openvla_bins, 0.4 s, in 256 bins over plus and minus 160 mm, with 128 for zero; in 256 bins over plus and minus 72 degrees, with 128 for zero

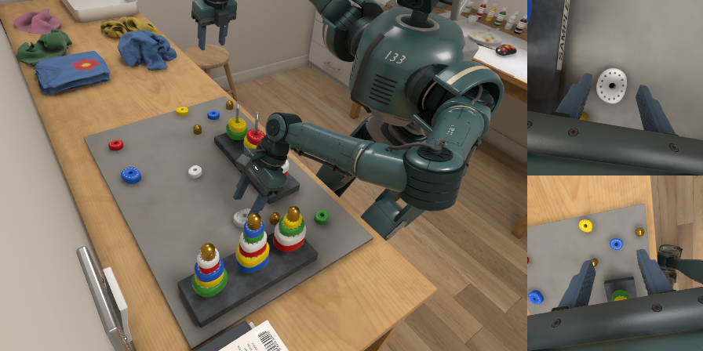R -146 -376 1026, -18 58 79, 80 -38 46, 54. L -41 67 845, -40 79 47, -52 -62 59, 58. Base. Camera 700, 6 -72 -69

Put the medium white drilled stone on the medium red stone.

128 128 128 128 128 128 126 128 138 137 128 129 129 134 128 128 128
